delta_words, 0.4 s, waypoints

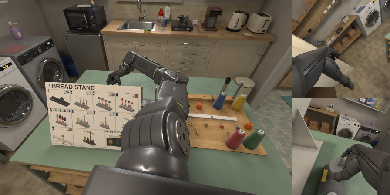R -188 486 616, -17 91 -37, -90 0 43, 36, tips 13 5 104, 12 70 105, 5 37 60, -8 34 54, -18 33 48. L -416 148 -172, 0 100 0, 99 0 -17, 81, tips 13 10 103, 18 -89 104, 3 -90 105, -11 -90 102, -24 -88 86. Base. Head -80 42. Camera 617, 0 67 74, 100 0 0

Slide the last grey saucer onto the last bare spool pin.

R right 1 down 63 away 1 tipaway 0 close 15t500502500i500497500m500500500r500500500l500500500 L right 0 B500500500
